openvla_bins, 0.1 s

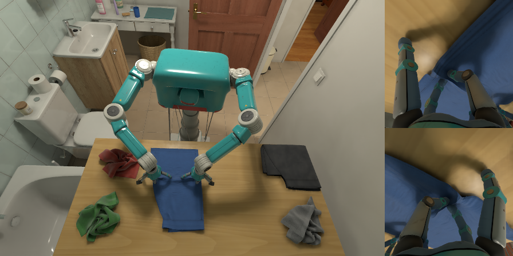R -196 277 1039, 6 57 82, 0 -82 57, 0, tips 0 -8 121, 77 0 121, 0 4 119, -75 0 122. L 19 283 1046, -15 56 81, 1 83 -56, 4, tips 0 6 122, 85 0 118, 0 -12 122, -78 0 121. Base. Camera 1881, 4 -57 -82

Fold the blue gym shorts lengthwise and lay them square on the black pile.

128 126 125 128 128 128 0 128 128 128 128 128 128 128 128 128 128 128 128 128 126 125 128 129 128 0 128 128 128 128 128 128 128 128 128 128 128 128 128 128 128
